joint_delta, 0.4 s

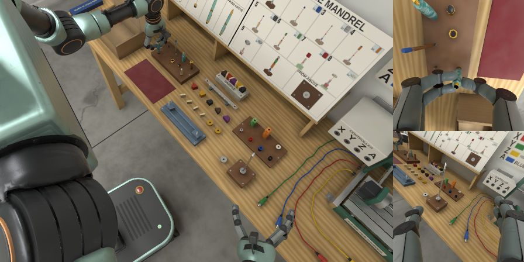R joints -41 58 102 -14 25 119, 409 -350 194, 75 55 -36, 66 -65 39, 126, tips 0 -75 146, 12 74 147, -12 74 147. L joints 16 23 70 19 -84 3, 505 426 70, 5 5 -100, -98 -18 -6, 5, tips 0 12 130, 12 -10 131, -12 -10 131. Torso joints 931. Base. Camera 170 -336 927, 27 35 -90, 84 -54 4

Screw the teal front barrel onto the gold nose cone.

R500500500500501500500 L514483489459485974497t500499499i500502499m500502499 B500500500
